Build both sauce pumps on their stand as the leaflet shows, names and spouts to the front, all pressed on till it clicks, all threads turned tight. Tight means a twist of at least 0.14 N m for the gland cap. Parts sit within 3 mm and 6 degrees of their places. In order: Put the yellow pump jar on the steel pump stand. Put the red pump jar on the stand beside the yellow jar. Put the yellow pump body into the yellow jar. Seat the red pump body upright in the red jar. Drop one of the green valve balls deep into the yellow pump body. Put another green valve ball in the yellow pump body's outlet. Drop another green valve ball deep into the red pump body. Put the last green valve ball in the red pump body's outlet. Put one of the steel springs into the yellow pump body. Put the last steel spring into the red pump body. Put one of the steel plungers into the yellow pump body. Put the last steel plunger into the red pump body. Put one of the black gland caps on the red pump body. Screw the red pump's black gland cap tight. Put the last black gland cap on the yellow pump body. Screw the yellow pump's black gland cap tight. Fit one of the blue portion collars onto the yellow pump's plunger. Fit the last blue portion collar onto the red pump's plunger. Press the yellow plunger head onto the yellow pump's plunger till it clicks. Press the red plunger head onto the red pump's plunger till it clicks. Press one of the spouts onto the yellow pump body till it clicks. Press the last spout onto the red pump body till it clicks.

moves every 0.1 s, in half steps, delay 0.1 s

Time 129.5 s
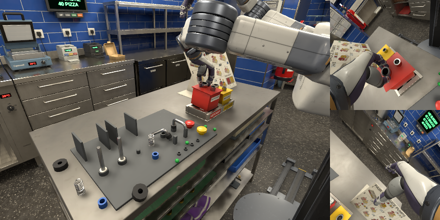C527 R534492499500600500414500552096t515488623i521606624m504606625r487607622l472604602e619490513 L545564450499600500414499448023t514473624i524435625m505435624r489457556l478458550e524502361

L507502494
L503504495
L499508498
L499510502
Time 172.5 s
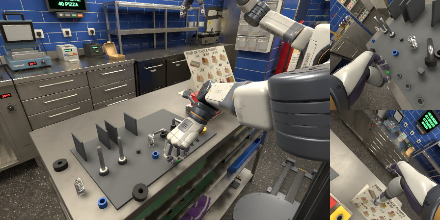C527 R534492499500600500414500552096t515488623i521606624m504606625r487607622l472604602e619490512 L509597362500600500587500550025t515473624i523434626m506433626r490460566l479461559e542521297

Lt500494500i501506500m500505500
hold
Lt500494500i500507500m500506500
Lt501494500i500507500m500506500
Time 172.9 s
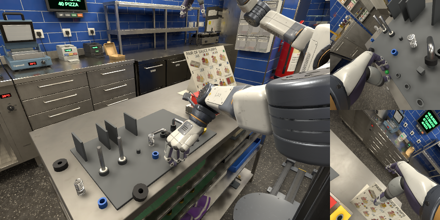C527 R534492499500600500414500552096t515488623i521606624m504606625r487607622l472604602e619490512 L509598362499600500587501550018t514470625i524437626m506437626r490460566l479461559e542522297

Lt501494500i500507500m500506500
Lt501494500i500508499m500506500
Lt501493500i499508499m500506500
Lt501495499i499504499m500502499
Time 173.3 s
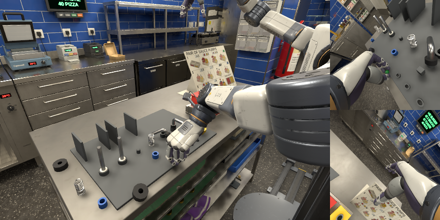C527 R534492499500600500414500552096t515488623i521606624m504606625r487607622l472604602e619490512 L509598362499600500587501550008t514466625i525444626m506443626r490460566l479461559e542522297

Lt502490496i498505498m500503497r500500499l500500499
Lt503485494i498506497m500505496r500500497l501500497
Lt503484494i498507497
Lr500500497l501499497
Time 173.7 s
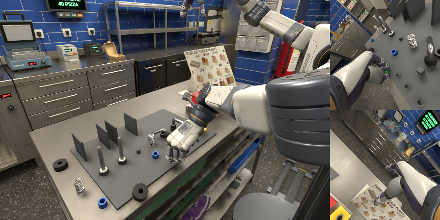C527 R534492499500600500414500552096t515488623i521606624m504606625r487607622l472604602e619490512 L509598362499600500587501550005t514464624i524445626m506444625r490460564l479461558e542522297

Li498508497r500500497l501500498
Lt503486496l500500498
Lm500506497r500500497l500500498
hold
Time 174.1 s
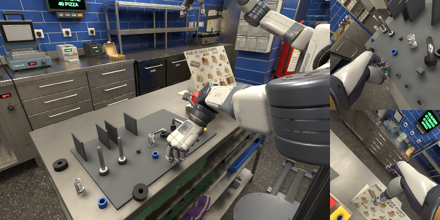C527 R534492499500600500414500552096t515488623i521606624m504606625r487607622l472604602e619490512 L509598362499600500587501550005t514464624i524445626m506444625r491460561l479461555e542522297

L502490501r500499497l500499498
L503466503
L510442520500504500500t502488496i498507497m499505498l500499498
L525432547500510500500t502490497i499506498m499504498r499499498
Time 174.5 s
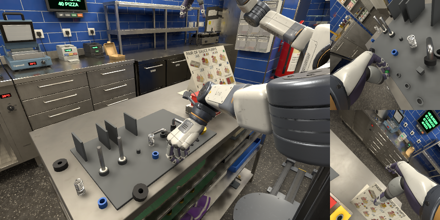C527 R534492499500600500414500552096t515488623i521606624m504606625r487607622l472604602e619490512 L509595362500600500587500550005t514464625i524445626m507444625r491459558l479460553e543521296

L541438578500516500500l500499499
L555448605500520500500r499499499l500499499e441462582
L563458620500522500500t502489496i498507497r500498499e433460613
L566462623500522500500t502490497i498507498e437460629
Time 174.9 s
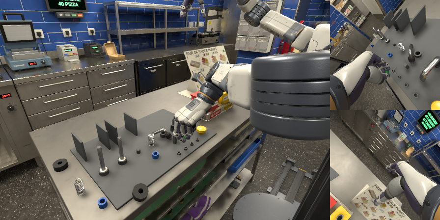C527 R534492499500600500414500552096t515488623i521606624m504606625r487607622l472604602e619490512 L518582379499600500592500539005t514464625i525444626m506444625r490458556l478458551e533514312

L568464623499522498500t502489496e447466636
L565462621499522498500t502488496i497508497m500505498e460466639
L566460623499524498500t502486496e476450643
L566462623500524500500e493440643
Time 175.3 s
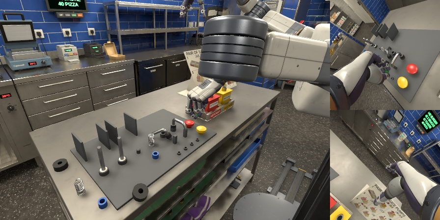C527 R534492499500600500414500552096t515488623i521606624m504606625r487607622l472604602e619490512 L530575401500600500596500527004t514464624i525445626m506444625r490457556l478458551e525509333

L566460623500524500500i498509497e506446639
L566460623502524499500e523440633
L561464612502522499500e530444614
L552470596502518499500e532462595
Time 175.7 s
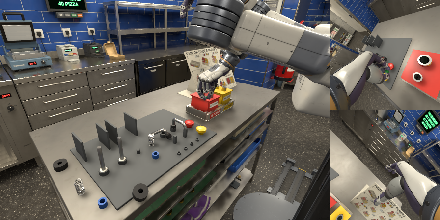C527 R534492499500600500414500552096t515488623i521606624m504606625r487607622l472604602e619490512 L544567426500600500599500510004t514463625i525444626m506444625r490457556l478458551e526497361

L540486572499514498500e520488569
L523508546
L510518520502504499500t502491497i498507497m500504498
L503514505
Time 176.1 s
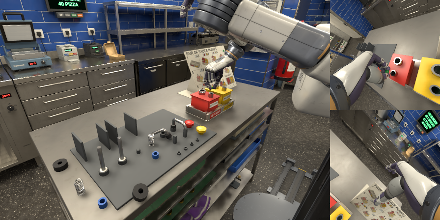C527 R534492499500600500414500552096t515488623i521606624m504606625r487607622l472604602e619490512 L552564441500600499600500500004t514463625i525444626m506444625r490457556l478458551e531493377

L500504500
Lm500503499
hold
L500500500
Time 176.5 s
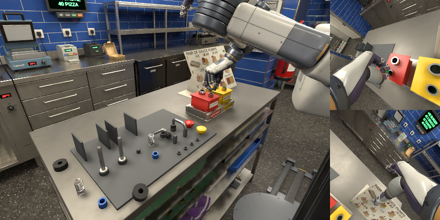C527 R534492499500600500414500552096t515488623i521606624m504606625r487607622l472604602e619490512 L552566442500600500600500500005t514464625i524445626m506444625r490457556l478458551e531494378

hold
hold
hold
L500510500
L499520502
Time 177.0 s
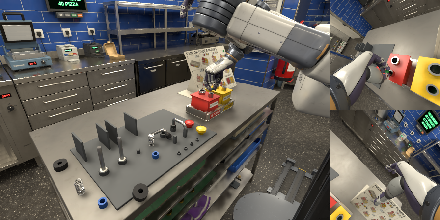C527 R534492499500600500414500552096t515488623i521606624m504606625r487607622l472604602e619490512 L552566442500600501600500500005t514464624i525445626m506444625r490457556l478458551e531494378

hold
Lt501493498i499505499m500503499
Lt500498500i500502500m500501500
L502500499t500501500i500499500m500499500
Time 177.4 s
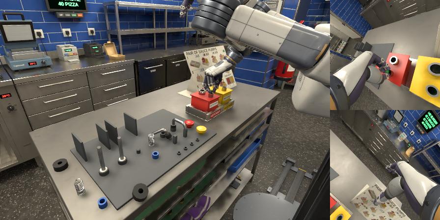C527 R534492499500600500414500552096t515488623i521606624m504606625r487607622l472604602e619490512 L552568442500600500600500500005t514464624i525444626m506444625r490457556l478458551e531495379

Lt500503500i500497500m500497500
L500502500t500505499i500495499m500495499
Lt501510499i500486499m500488499r500502504l500502504
Lt501507500i499490499m500491500l500501503
